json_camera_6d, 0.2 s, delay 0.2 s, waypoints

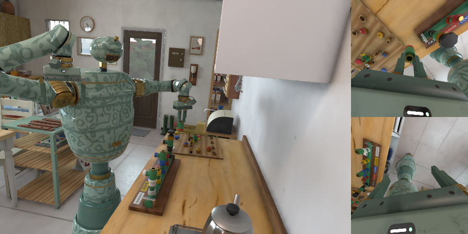R -395 -57 771, -8 96 26, -90 4 -43, 110. L 38 20 1331, -7 96 27, -87 7 -48, 22. Base. Camera 619, 8 -96 -26
{"right": {"position": [-0.395, -0.057, 0.771], "rotation": [0.428, 0.267, -0.864, -0.900, 0.038, -0.434], "gripper": 0.110}, "left": {"position": [0.038, 0.020, 1.331], "rotation": [0.480, 0.267, -0.835, -0.874, 0.066, -0.481], "gripper": 0.022}, "base": [0.000, 0.000, 0.000]}

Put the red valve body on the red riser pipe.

{"right": {"position": [-0.395, -0.057, 0.771], "rotation": [0.428, 0.268, -0.863, -0.900, 0.039, -0.434], "gripper": 0.110}, "left": {"position": [0.017, -0.007, 1.241], "rotation": [0.484, 0.265, -0.834, -0.872, 0.064, -0.486], "gripper": 0.000}, "base": [0.000, 0.000, 0.000]}
